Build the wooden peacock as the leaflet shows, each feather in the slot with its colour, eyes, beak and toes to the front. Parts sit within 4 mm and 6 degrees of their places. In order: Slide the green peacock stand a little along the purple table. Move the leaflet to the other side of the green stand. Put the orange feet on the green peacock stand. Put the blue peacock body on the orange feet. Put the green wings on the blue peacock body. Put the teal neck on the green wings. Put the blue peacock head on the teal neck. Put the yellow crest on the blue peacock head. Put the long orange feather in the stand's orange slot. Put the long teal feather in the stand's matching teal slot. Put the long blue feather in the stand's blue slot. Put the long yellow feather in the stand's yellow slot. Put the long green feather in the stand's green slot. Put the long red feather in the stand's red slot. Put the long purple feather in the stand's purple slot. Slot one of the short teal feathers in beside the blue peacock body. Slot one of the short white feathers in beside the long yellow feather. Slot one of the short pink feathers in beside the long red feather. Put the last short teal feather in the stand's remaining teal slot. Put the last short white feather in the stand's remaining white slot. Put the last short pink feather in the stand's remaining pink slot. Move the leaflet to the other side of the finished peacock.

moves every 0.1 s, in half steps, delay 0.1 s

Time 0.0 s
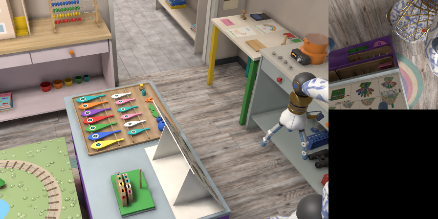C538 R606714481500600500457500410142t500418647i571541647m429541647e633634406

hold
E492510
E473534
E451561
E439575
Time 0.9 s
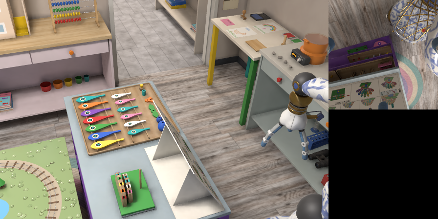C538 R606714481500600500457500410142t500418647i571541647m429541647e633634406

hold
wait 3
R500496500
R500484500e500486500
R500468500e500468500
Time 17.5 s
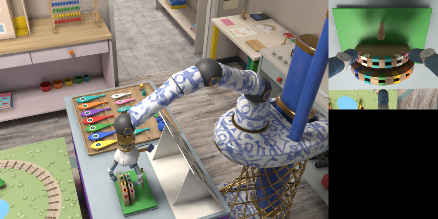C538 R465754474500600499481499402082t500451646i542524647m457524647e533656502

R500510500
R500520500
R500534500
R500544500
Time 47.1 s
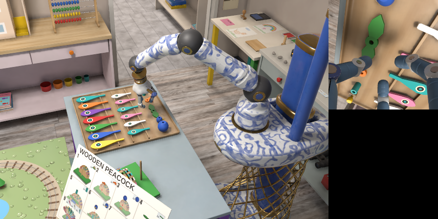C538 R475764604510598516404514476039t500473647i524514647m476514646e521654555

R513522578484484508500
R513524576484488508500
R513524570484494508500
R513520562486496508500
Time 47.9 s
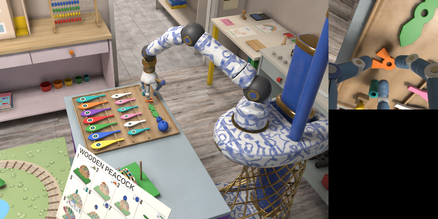C538 R479772628500600500406500465039t500473647i524514647m476514646e526662582

hold
hold
hold
R500506498
R500516498
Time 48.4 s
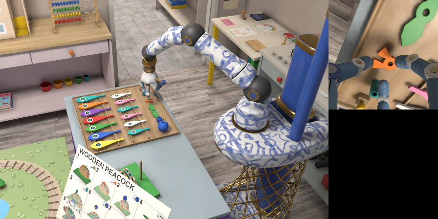C538 R479772628500600500406500465039t500473647i524514647m476514646e526662582

R500526500
R500530500
R500522500
R500512500
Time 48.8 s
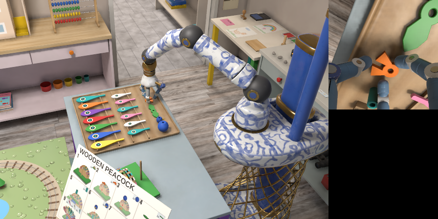C538 R479777628500600500406500465039t500473647i524514647m476514646e525664582

R500506500
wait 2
Rt500505500i496498500m504498500
hold
Rt500506500m504498500
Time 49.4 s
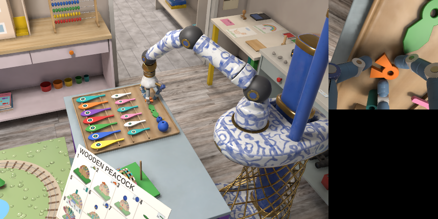C538 R479778628500600500406500465036t500475647i523513646m478513646e525665583

Rt500505500i496498500m504498500
Rt500506500i496498500m504498500
Rt500506500i496498500m504498500
Rt500503499i497499499m503498499
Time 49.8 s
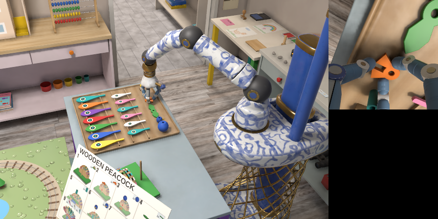C538 R479778628500600500406500465028t500479647i520511647m481511647e525665583

Rt500504497i494497497m506496497
R500502500
R500496500
R500488500i496498498m505498498
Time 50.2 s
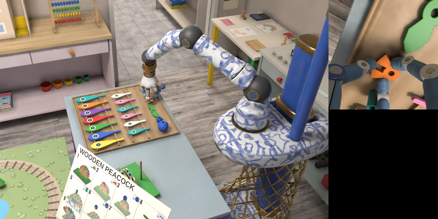C538 R479778628500600500406500465026t500480646i519511646m481510646e525665583

R500480500
R502476498
R506472496
R506474496
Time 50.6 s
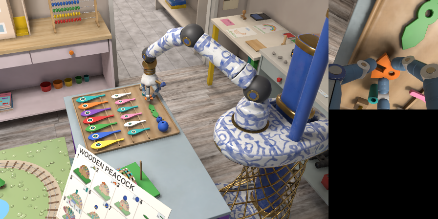C538 R479773627500600500406500465026t500480646i519511646m482511646e526661582

R506478496
R504484496
hold
R500498500
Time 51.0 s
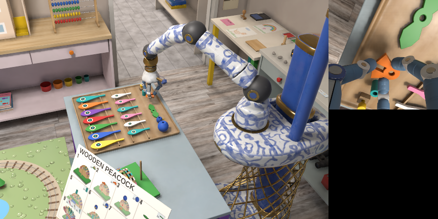C538 R480769627500600500406500465026t500480646i519511646m482511646e527659581

hold
hold
R500496484498500498500
R498490462
R497482432496498496500
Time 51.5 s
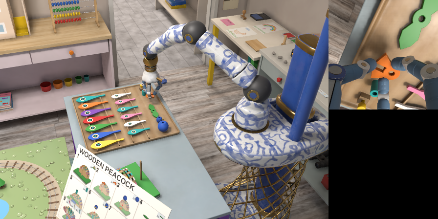C538 R480769624501600499406500465026t500480646i519511646m482511646e527657579

R497478408496496494500
R495476390494496494500e499464436
R495474378494496494500
R493472374494494492500
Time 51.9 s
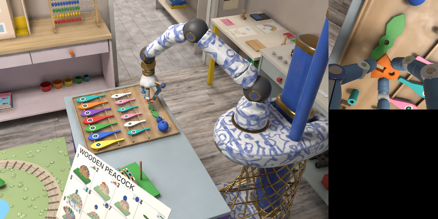C538 R479764603504600496407502463026t500480646i519511646m482511646e528649565

R493472374492494492500
R493474374492496494500
R493474374494496496500
R495474374496494496500t500503499i494498498m506497497
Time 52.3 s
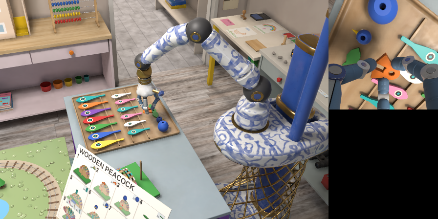C538 R478758575509599492409505459026t500480646i519511646m482511646e530643552

R495474374496494498500
R493474374498494500500
R495472374498494502500
R497472374500494504500
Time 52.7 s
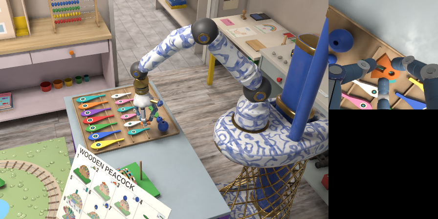C538 R477752547510599492411505455026t500480646i519511646m482511646e534638540

R497472374502494504500
R499474374502494506500
R501474374502494508500
R503474376504494510500
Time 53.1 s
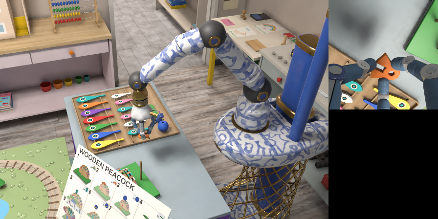C538 R477746519506600494413502451026t500480646i519511646m482511646e540636528

R505478380506494510500
R507486400506494510500
R507494424504494508500
R504502456
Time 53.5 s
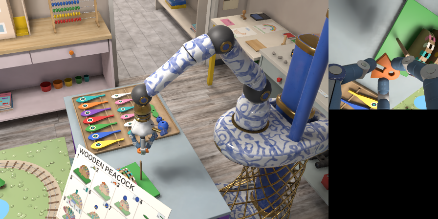C538 R479742495499600498415499447026t500480646i519511646m482511646e544636518

R500508480500500502500
R500508494
R500506500
hold
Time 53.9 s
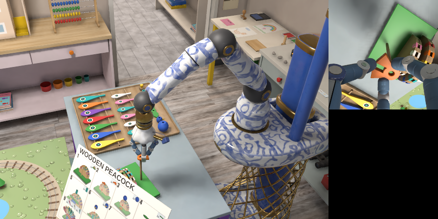C538 R479744491498600499416498446026t500480646i519511646m482511646e544637516

hold
R500500500
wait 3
R500502500
R500504500
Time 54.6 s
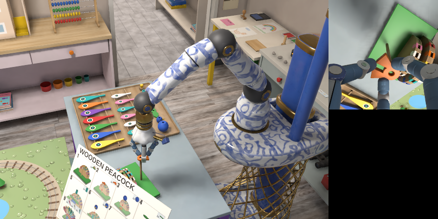C538 R479744491498600499416498446026t500480646i519511646m482511646e543637516

R500508502
R500512502
R500516500
R500522500e494508488
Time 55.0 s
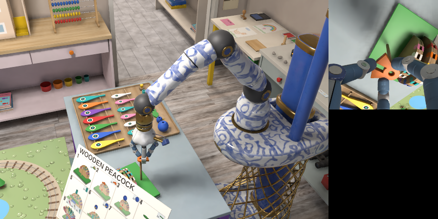C538 R479747491498600499416498446026t500480646i519511646m482511646e542638516

R500538500
R500556500
R500570500
R502576500
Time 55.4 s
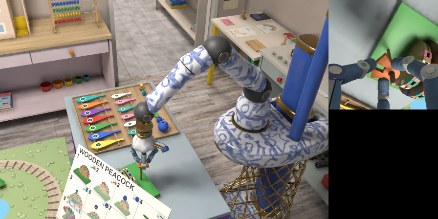C538 R479759491498600499416498446026t500480646i519511646m482511646e538643512

R500570500
R500560500
R500540500
R500520500
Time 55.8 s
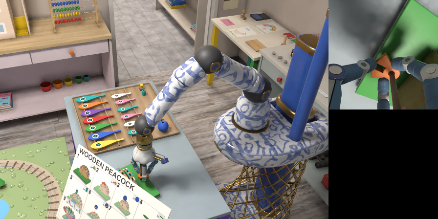C538 R479772491498600499415498447026t500480646i519511646m482511646e532650510

hold
hold
hold
Rt500501500i497499499m503499499
R500500500t500500501i499500500m501500500
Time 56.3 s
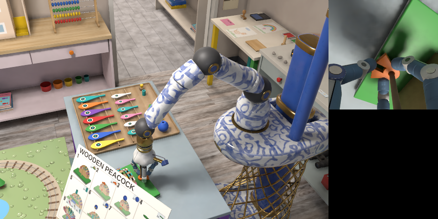C538 R479773491498600499415498447026t500480646i519511646m482511646e532650510

Rt500499500i501501500m499500500
Rt500498500i502501500m499501500
Rt500498500i502501500m498501500
Rt500497500
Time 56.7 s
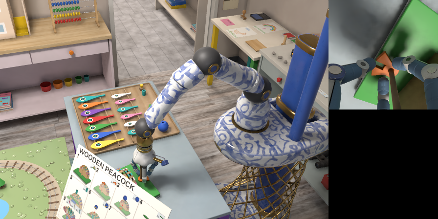C538 R479773491498600499415498447031t500478647i521512646m480512646e532650510

Rt500497500m498501500
hold
hold
hold
R500492500t500497500i502501500m498501500
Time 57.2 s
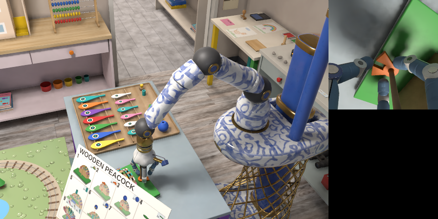C538 R479773491498600499415498447034t500475647i522512646m478513646e532650510

R500478500t500492500i507504500m493504500
R500456500t500487500i512507500m488506500
R502436500t500488500i511506500m489506500
R502418504
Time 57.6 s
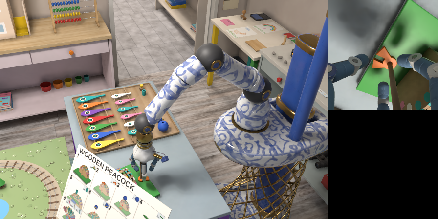C538 R479764491498600499416497447057t500463647i531518647m469518647e536645512

R504408512
R512418534500502498500
R519440558498506498500
R525474586498510496500
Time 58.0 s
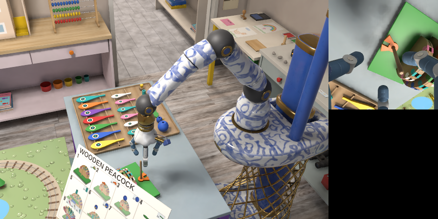C538 R481747498498600498414497448064t500460647i534520646m466520646e544635519

R531504608500512496500
R531522618500512498500
R531532622500512498500
R529536624502512498500
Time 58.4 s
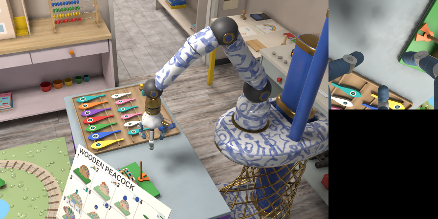C538 R488750523499600497410498456064t500460647i534520646m465520646e546630530

R527538624502510498500
R527536624504508498500
R527534624504508500500
R525532616
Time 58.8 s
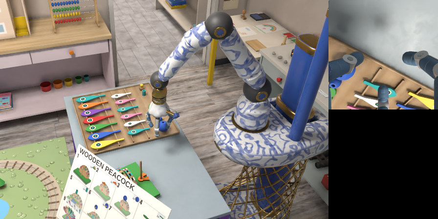C538 R494758550499600499407499463064t500460647i534520646m465520646e543631541

R521526602502502500500
R515518574
R510512548
R504504524
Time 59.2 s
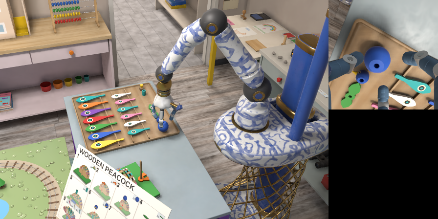C538 R497763568499600499407499463064t500460647i534520646m465520646e540633550

hold
hold
hold
R500510500
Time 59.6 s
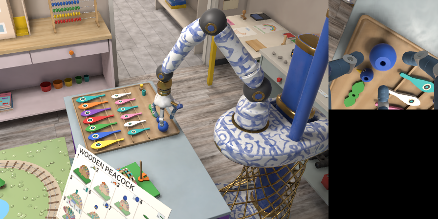C538 R497763569499600499407499463064t500460647i534520646m465520646e540633551

R500524500
R500538500e474524502
R500546500
R500538500
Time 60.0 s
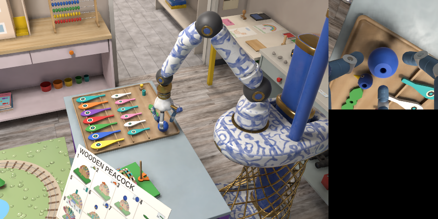C538 R497771569500600500407499463064t500460647i534520646m465520646e535638551

R500522500
R500508500
hold
R500500500
